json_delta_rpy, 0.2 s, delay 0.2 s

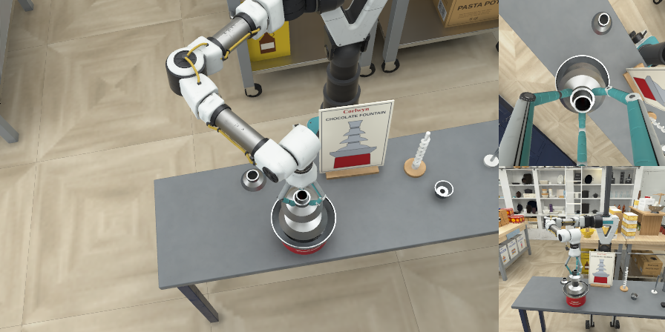R 528 -301 263, 0 0 -100, -29 96 0, 43, tips 0 -27 199, 25 15 199, -23 14 199. Base. Camera 1087 -431 1519, -49 1 -87, 21 97 -11

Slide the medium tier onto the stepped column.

{"arm": {"position": {"x": 0.3, "y": 0.3, "z": -16.1}, "grip": 0.16}}
